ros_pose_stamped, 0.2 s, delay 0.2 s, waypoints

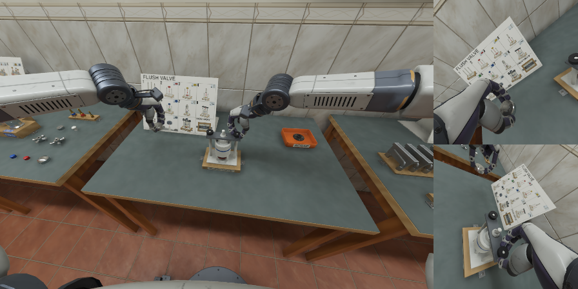R 565 -51 177, 0 0 -100, 72 69 0, 21, tips 14 27 124, 24 63 126, 6 62 126, -10 42 57, -22 41 51. L 568 256 202, 0 0 -100, -100 8 0, 34, tips 15 -22 124, 23 -70 125, 6 -71 126, -10 -43 56, -22 -42 51. Base. Head 3 45. Camera 132 4 541, 71 4 -70, 6 -100 0
right_pose: {position: {x: 0.5648, y: -0.0510, z: 0.1772}, orientation: {x: -0.394, y: -0.919, z: 0.001, w: 0.002}}
right_gripper: {position: 0.0205}
right_thumb: {thumb_x: 0.0139, thumb_y: 0.0271, thumb_z: 0.1239}
right_index: {index_x: 0.0237, index_y: 0.0629, index_z: 0.1255}
right_middle: {middle_x: 0.0061, middle_y: 0.0623, middle_z: 0.1255}
right_ring: {ring_x: -0.0102, ring_y: 0.0416, ring_z: 0.0567}
right_little: {little_x: -0.0217, little_y: 0.0410, little_z: 0.0512}
left_pose: {position: {x: 0.5676, y: 0.2559, z: 0.2017}, orientation: {x: 0.680, y: -0.734, z: -0.001, w: 0.001}}
left_gripper: {position: 0.0338}
left_thumb: {thumb_x: 0.0150, thumb_y: -0.0218, thumb_z: 0.1240}
left_index: {index_x: 0.0232, index_y: -0.0698, index_z: 0.1255}
left_middle: {middle_x: 0.0062, middle_y: -0.0714, middle_z: 0.1256}
left_ring: {ring_x: -0.0103, ring_y: -0.0433, ring_z: 0.0560}
left_little: {little_x: -0.0219, little_y: -0.0419, little_z: 0.0514}
base: {forward: 0.0000, left: 0.0000, turn_left: 0.000}
head: {pan: 0.056, tilt: 0.781}

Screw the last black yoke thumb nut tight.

right_pose: {position: {x: 0.5629, y: -0.0507, z: 0.1768}, orientation: {x: -0.690, y: -0.724, z: 0.003, w: 0.000}}
right_gripper: {position: 0.0059}
right_thumb: {thumb_x: 0.0162, thumb_y: 0.0365, thumb_z: 0.1212}
right_index: {index_x: 0.0228, index_y: 0.0571, index_z: 0.1239}
right_middle: {middle_x: 0.0059, middle_y: 0.0555, middle_z: 0.1229}
right_ring: {ring_x: -0.0104, ring_y: 0.0418, ring_z: 0.0566}
right_little: {little_x: -0.0216, little_y: 0.0419, little_z: 0.0512}
left_pose: {position: {x: 0.5670, y: 0.2565, z: 0.2018}, orientation: {x: 0.679, y: -0.734, z: -0.002, w: 0.001}}
left_gripper: {position: 0.0195}
left_thumb: {thumb_x: 0.0152, thumb_y: -0.0298, thumb_z: 0.1224}
left_index: {index_x: 0.0226, index_y: -0.0661, index_z: 0.1247}
left_middle: {middle_x: 0.0071, middle_y: -0.0671, middle_z: 0.1245}
left_ring: {ring_x: -0.0097, ring_y: -0.0420, ring_z: 0.0562}
left_little: {little_x: -0.0212, little_y: -0.0410, little_z: 0.0521}
head: {pan: 0.054, tilt: 0.781}
